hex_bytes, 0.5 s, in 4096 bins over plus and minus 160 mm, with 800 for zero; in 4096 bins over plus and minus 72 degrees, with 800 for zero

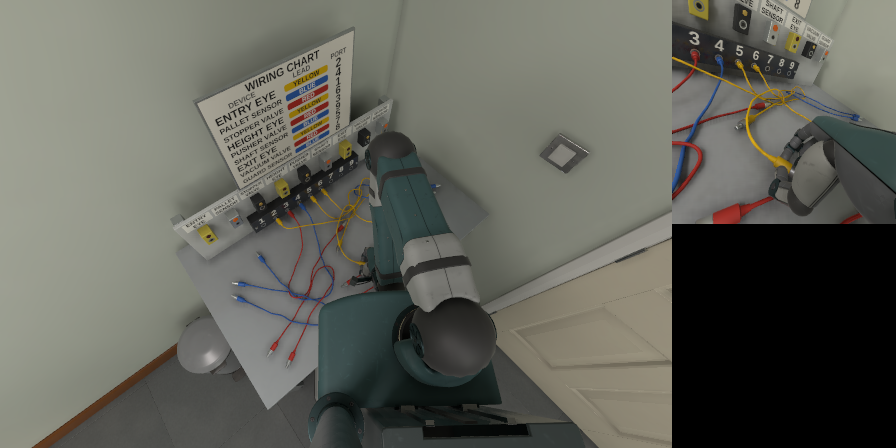R 89 931 344, -33 94 12, 23 -5 97, 2, tips 17 34 106, 19 57 108, 6 43 67. Camera 941, 0 88 47, 100 0 0

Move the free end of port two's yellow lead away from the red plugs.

4F993564D7787EA97BFFF80080080080080080080180E7D5
